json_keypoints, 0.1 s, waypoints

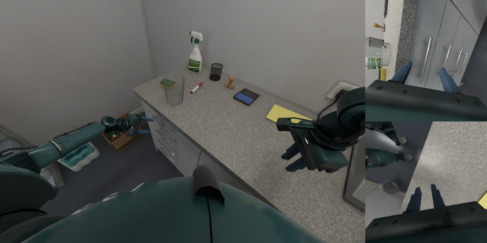R 312 -271 310, 1 0 -100, 100 -2 1, 26. L 550 264 104, 53 -63 -56, -45 35 -82, 70. Base. Head 8 48. Camera 107 11 669, 66 9 -74, 14 -99 0
{"right": {"points": [311.4, -271.3, 430.2, 289.6, -270.3, 310.1, 335.2, -271.1, 310.4]}, "left": {"points": [486.5, 340.0, 171.6, 529.7, 279.7, 67.2, 570.0, 248.0, 140.6]}, "base": [0.0, 0.0, 0.000], "head": [0.139, 0.840]}

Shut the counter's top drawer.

{"done": true}
